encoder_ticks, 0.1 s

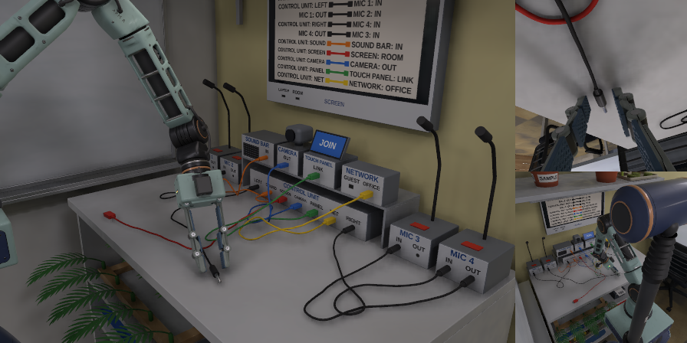R joints -5 45 -11 111 -42 42 140, 433 -186 847, -17 -55 -82, 95 -31 1, 36. Torso joints 371. Base. Camera -6 -883 1309, 59 74 -32, 78 -62 0
1993,2558,1926,3313,1571,2527,3646,36,371,0,0,2048

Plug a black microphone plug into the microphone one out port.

1992,2566,1924,3312,1569,2518,3649,36,371,0,0,2048
